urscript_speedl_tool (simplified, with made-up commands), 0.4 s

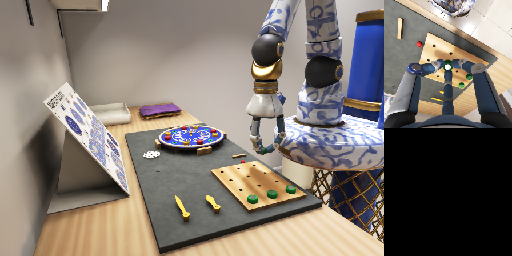R 181 258 636, 0 100 -2, 27 -1 -96, 15, tips 0 -16 146, 14 8 146, -12 8 146. Base. Camera 1176, -1 29 96, 100 4 0

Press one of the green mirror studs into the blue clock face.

speedl(in_tool([-0.024, -0.237, -0.004, 0.01, 0.01, 0.00]), a=5)
rq_move(255)
set_thumb([0.000, 0.004, -0.003])
set_index([-0.004, -0.002, -0.004])
set_middle([0.005, -0.002, -0.004])
set_base([0.000, 0.000, 0.000])
